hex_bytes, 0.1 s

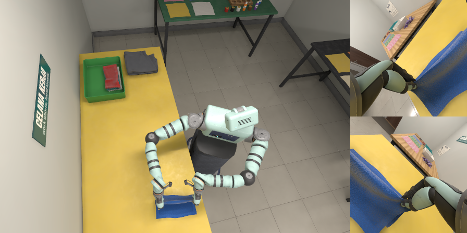R 34 1425 162, 0 100 0, 9 0 -100, 0, tips 12 30 105, 18 42 105, 3 41 105. L 253 1424 185, 0 100 1, -7 -1 100, 0, tips 14 -31 105, 19 -42 105, 4 -40 104. Base. Camera 1532, 8 87 49, 100 -9 0

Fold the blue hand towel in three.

7FD890841800800800FFF80080080080080080080080080080177583E800800800FFF800800800800800800800800800800800800
